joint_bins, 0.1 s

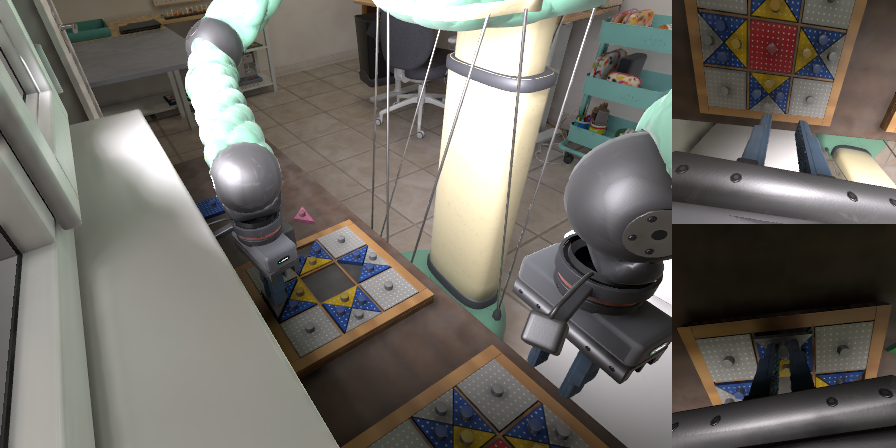R joints 52 -2 -89 83 52 -87 72, 569 310 50, -1 0 -100, 23 -97 0, 12. L joints -15 108 -42 123 68 -32 41, 361 630 131, 0 -1 -100, 0 -100 1, 28. Torso joints 853. Base. Camera 636 751 502, -30 -74 -60, -90 42 -7

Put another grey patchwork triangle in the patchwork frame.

127 128 128 127 127 129 127 1 128 128 128 128 128 128 128 66 128 128 128 128
